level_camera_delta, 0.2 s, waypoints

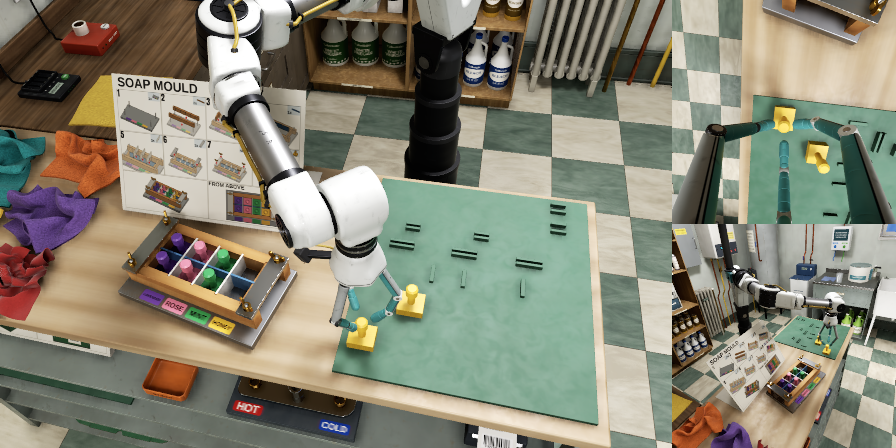R -10 824 486, 0 100 0, 60 0 80, 31, tips 0 -22 200, 19 11 199, -19 11 199. Base. Camera 914, -5 76 64, 100 6 0

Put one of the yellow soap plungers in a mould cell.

R499519501500500501499t500500500i500500500m500500500 B500500500
